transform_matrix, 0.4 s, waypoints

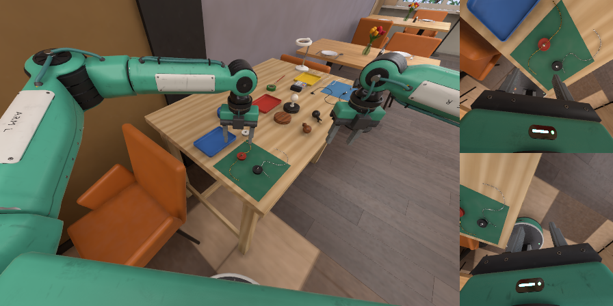R 574 -290 176, 0 0 -100, 0 -100 0, 53. L 569 32 150, 0 0 -100, 2 -100 0, 71. Camera 135 8 545, 68 8 -73, 12 -99 0
right matrix: 1.000 -0.001 -0.002 0.574 -0.001 -1.000 0.001 -0.290 -0.002 -0.001 -1.000 0.176; gripper: 0.053
left matrix: 1.000 0.024 -0.003 0.569 0.024 -1.000 0.001 0.032 -0.003 -0.002 -1.000 0.150; gripper: 0.071

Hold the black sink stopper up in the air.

right matrix: 1.000 0.000 -0.002 0.577 0.000 -1.000 0.002 -0.275 -0.002 -0.002 -1.000 0.156; gripper: 0.041
left matrix: 0.999 0.042 0.002 0.555 0.042 -0.999 -0.001 -0.048 0.002 0.001 -1.000 0.054; gripper: 0.060
